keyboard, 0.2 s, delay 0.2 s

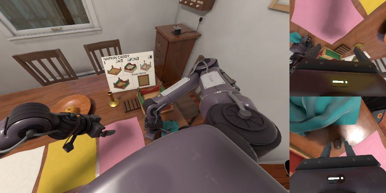R 43 646 188, 0 100 0, -37 0 -93, 44. L -207 487 188, 24 91 35, -83 0 56, 110. Base. Head -33 52. Camera 672, 0 79 61, 100 0 0

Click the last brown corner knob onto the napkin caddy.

R> f1
